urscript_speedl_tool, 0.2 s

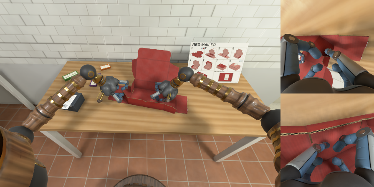R 127 709 564, -43 90 11, -38 -29 88, 15, tips 0 0 178, 34 0 132, 0 34 132, -34 0 132. L -125 669 574, 53 83 18, -79 56 -25, 16, tips 0 1 179, 34 0 132, 0 -34 132, -35 0 132. Base. Camera 729, 0 76 65, 100 0 0

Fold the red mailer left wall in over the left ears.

speedl(in_tool([0.000, 0.000, 0.000, 0.00, 0.00, 0.00]), a=5) # right
rq_move(204) # right
set_thumb([0.000, -0.010, 0.002]) # right
set_index([0.000, 0.000, 0.000]) # right
set_middle([0.000, 0.000, 0.000]) # right
set_ring([0.000, 0.000, 0.000]) # right
speedl(in_tool([-0.012, -0.125, 0.073, -0.08, 0.45, 0.67]), a=5) # left
rq_move(236) # left
set_thumb([0.000, 0.000, 0.000]) # left
set_index([0.000, 0.000, 0.000]) # left
set_middle([0.000, 0.000, 0.000]) # left
set_ring([0.000, 0.000, 0.000]) # left
set_base([0.000, 0.000, 0.00])
